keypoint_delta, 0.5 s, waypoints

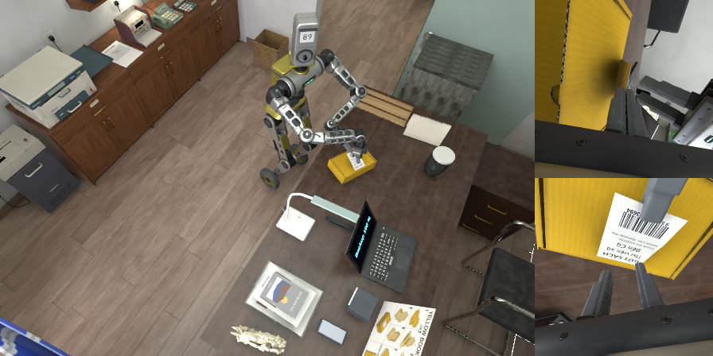R 551 1636 1101, 21 97 -11, 47 0 88, 30. L 514 1654 1171, 61 34 -72, 17 -94 -30, 0. Base. Camera 2540, 0 86 51, 100 0 0

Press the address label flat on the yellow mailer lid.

R500549500501500500501500500 L495528509500495499498503502 B500500500
